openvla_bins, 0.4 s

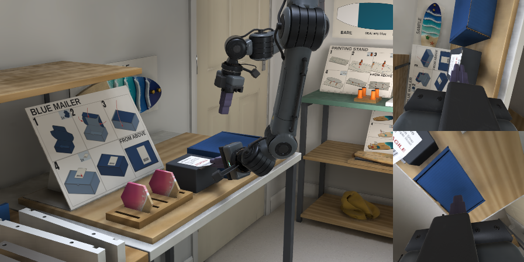R 90 -68 1769, -17 94 29, -53 -33 78, 0. L 57 90 1563, -49 8 87, 28 96 7, 1. Base. Camera 589, -1 -97 -25

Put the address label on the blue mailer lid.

128 128 128 128 128 128 1 128 123 126 128 128 128 0 128 128 128
